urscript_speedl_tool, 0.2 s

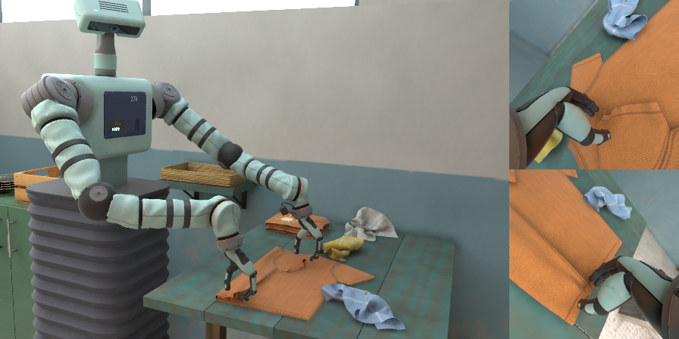R -32 494 1118, -28 95 13, 87 31 -39, 35, tips 13 15 104, 18 63 105, 3 63 105. L 166 484 1379, -28 96 9, -91 -29 28, 36, tips 13 -15 105, 17 -63 105, 4 -64 105. Base. Camera 1324, 0 16 99, 100 -3 0

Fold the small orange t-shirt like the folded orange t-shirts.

speedl(in_tool([0.001, 0.057, -0.019, -0.50, -0.02, 0.01]), a=5) # right
rq_move(143) # right
set_thumb([0.000, 0.000, 0.000]) # right
set_index([0.000, 0.000, 0.000]) # right
set_middle([0.000, 0.000, 0.000]) # right
speedl(in_tool([0.008, -0.063, -0.022, 0.55, -0.02, 0.08]), a=5) # left
rq_move(140) # left
set_thumb([0.000, 0.000, 0.000]) # left
set_index([0.000, 0.000, 0.000]) # left
set_middle([0.000, 0.000, 0.000]) # left
set_base([0.000, 0.000, 0.00])
